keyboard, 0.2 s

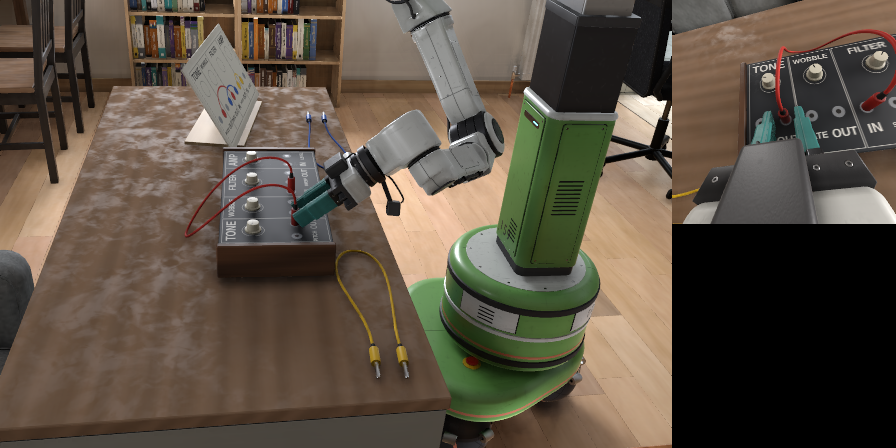R -26 571 1016, -78 62 -9, -12 0 99, 30. Base. Camera 655, 3 50 86, 100 -6 0

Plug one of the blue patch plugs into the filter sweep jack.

> d16 r23 w8 i1 q1 l5
